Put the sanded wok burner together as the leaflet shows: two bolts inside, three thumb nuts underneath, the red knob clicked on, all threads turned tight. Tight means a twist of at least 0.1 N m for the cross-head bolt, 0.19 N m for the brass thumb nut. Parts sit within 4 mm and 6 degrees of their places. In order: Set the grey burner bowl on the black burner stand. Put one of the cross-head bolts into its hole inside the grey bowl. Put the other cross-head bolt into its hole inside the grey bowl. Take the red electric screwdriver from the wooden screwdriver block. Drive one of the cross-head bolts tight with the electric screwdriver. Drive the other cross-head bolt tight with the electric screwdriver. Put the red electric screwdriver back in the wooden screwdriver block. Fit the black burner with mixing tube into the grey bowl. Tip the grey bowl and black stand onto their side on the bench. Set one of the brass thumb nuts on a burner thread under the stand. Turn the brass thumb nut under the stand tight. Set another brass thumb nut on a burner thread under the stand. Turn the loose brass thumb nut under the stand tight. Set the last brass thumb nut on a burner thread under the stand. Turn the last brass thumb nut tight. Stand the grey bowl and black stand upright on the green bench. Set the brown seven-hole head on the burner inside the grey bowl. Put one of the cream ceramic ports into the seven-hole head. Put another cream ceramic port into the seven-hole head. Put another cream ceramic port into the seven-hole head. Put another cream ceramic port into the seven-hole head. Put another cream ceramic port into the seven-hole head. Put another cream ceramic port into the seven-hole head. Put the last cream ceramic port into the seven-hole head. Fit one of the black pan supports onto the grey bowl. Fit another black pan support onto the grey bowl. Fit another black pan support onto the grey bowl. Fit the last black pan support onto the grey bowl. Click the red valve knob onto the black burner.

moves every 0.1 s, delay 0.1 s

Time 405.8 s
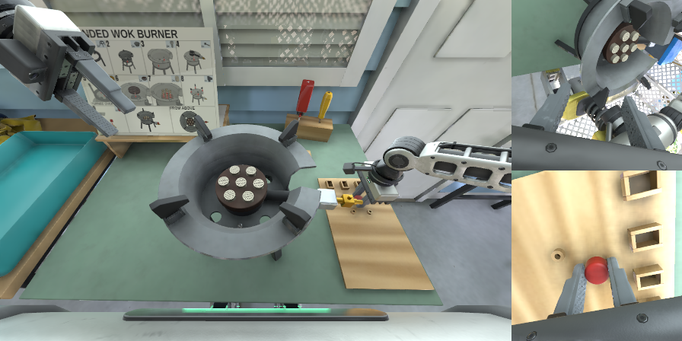C552 R584623316500600500501500600027e625538265 L448543308559574467578437500062e380520266 E500552

R500472500e504489494
R498456498e505483492
R495446496
R489440492
R483441488
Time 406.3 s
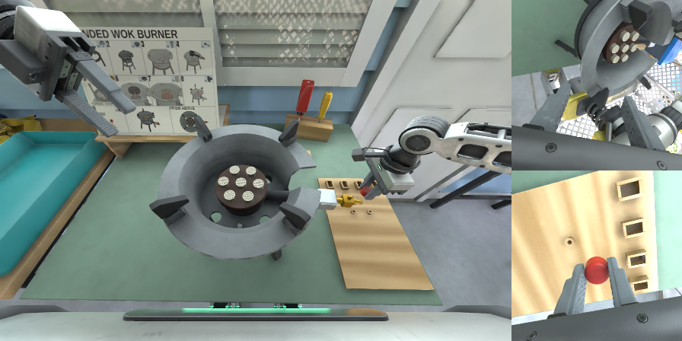C552 R583606315500600500501500600027e627532262 L448543308559574467578437500062e380520266 E500552

R474445483499500500500
R466451479
R459460475
R455469472
R457481474e486487527
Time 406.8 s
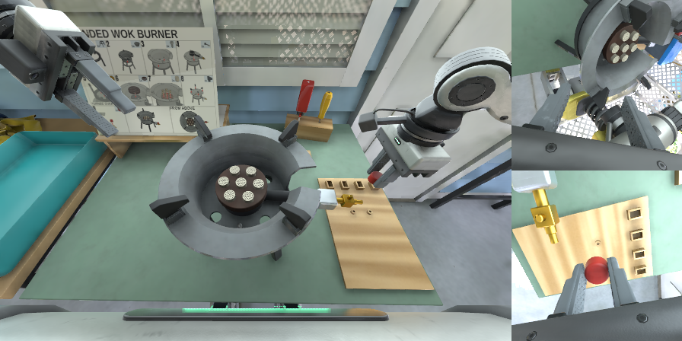C552 R568578306501600500501500600027e627526264 L448543308559574467578437500062e380520266 E500552

R464491478
R478503487
R490511495
R497510499
hold
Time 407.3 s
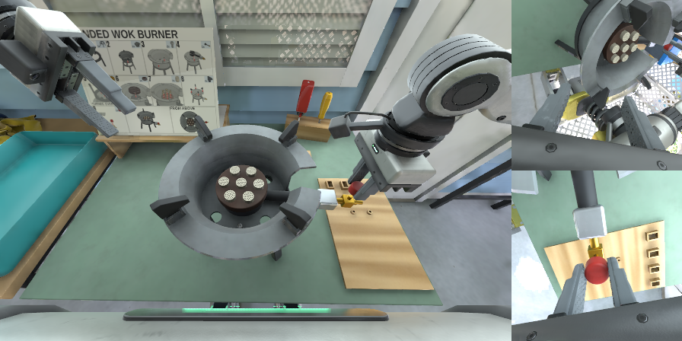C552 R553576296501600500501500600027e621523274 L448543308559574467578437500062e380520266 E500552

R500501500
hold
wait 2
R501501500
R501503500
R501505500
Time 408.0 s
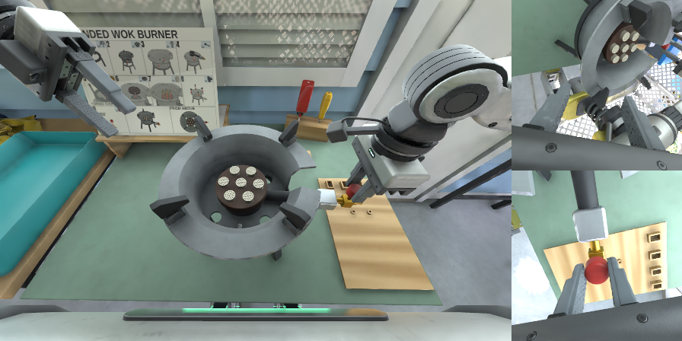C552 R553577296500600500501500600027e621524274 L448543308559574467578437500062e380520266 E500552

R501506500
R500506500
R500505500
R500505500
R500505500
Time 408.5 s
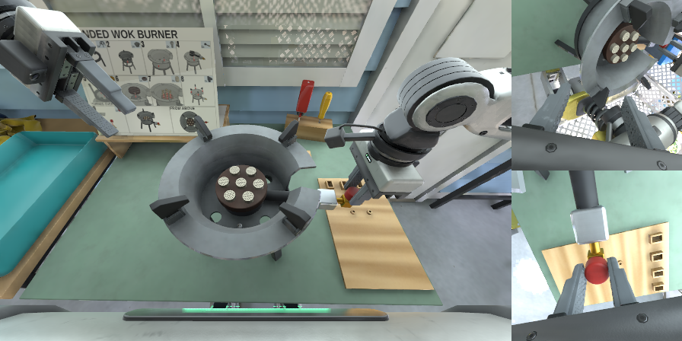C552 R553580296500600500501500600027e622525274 L448543308559574467578437500062e380520266 E500552

R500506500
R500506500
R500505499
R500506500
R500508500
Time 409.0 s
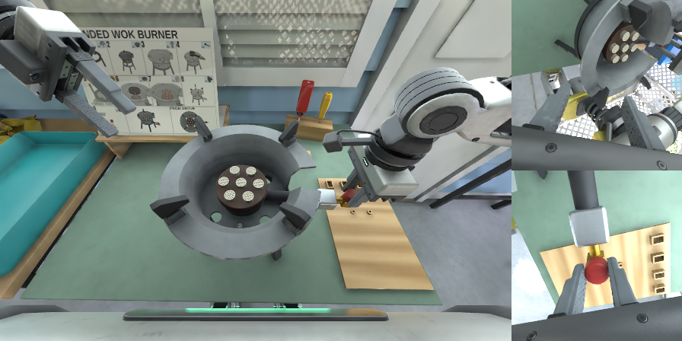C552 R553582296500600500501500600027e622526274 L448543308559574467578437500062e380520266 E500552

R500510500
R500511500
R501500500
hold
hold
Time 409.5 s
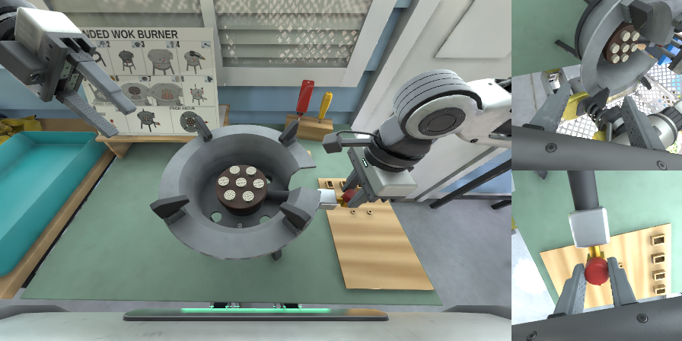C552 R553582296500600500501500600027e622526273 L448543308559573467578437500062e380520266 E500552

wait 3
R500497500
hold
R500496500
hold
hold
R500500500
hold
hold
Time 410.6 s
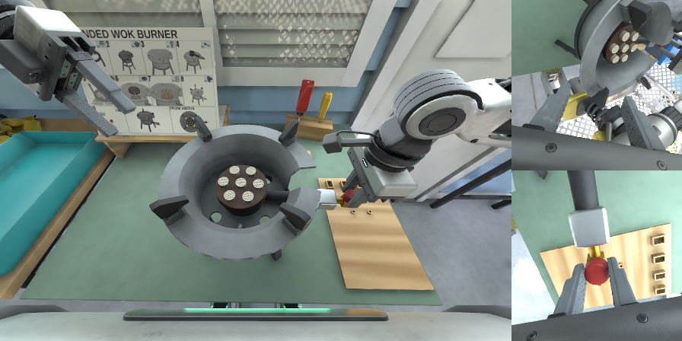C552 R553583296500600500501500600027e622526274 L448543308559574467578437500062e380520266 E500552

hold
R500500500500500500519
hold
hold
hold
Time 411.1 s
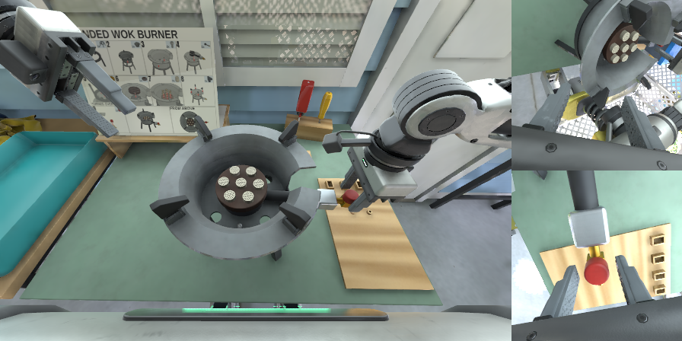C552 R553583296500600500501500600046e622526274 L448543308559574467578437500062e380520266 E500552

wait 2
R500495499
R500483499
R501475500500500500524
R503474500
R510476500
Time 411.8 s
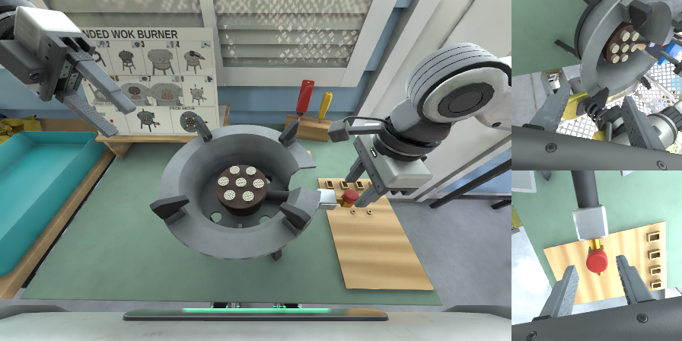C552 R553575296500600500501500600063e622524273 L448543308559574467578437500062e380520266 E500552

R522477500
R533476500
R539474499
R539474499
R531479499
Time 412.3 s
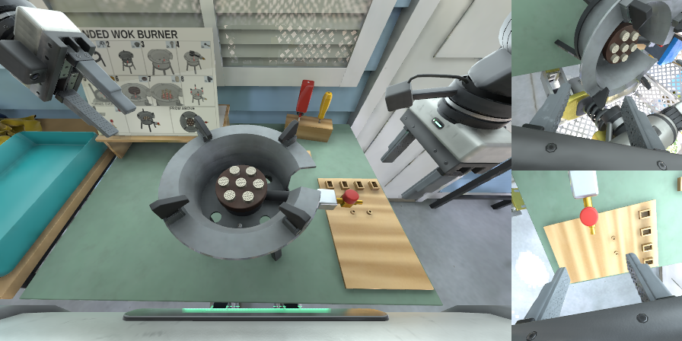C552 R568562296500600500501500600070e628522261 L448543308559573467578437500062e380520266 E500552

R521486500
R510494500
hold
hold
hold
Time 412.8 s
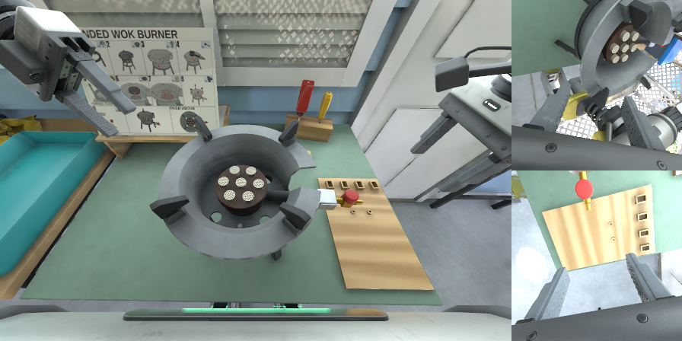C552 R576557296500600500501500600070e630523253 L448543308559574467578437500062e380520266 E500552

hold
hold
hold
hold
hold
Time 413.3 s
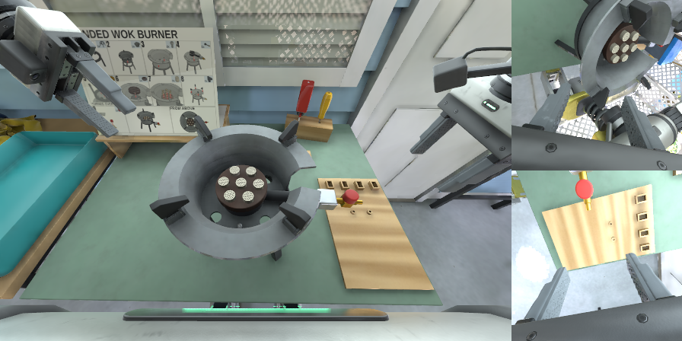C552 R576557296500600500501500600070e630523253 L448543308559574467578437500062e380520266 E500552

done
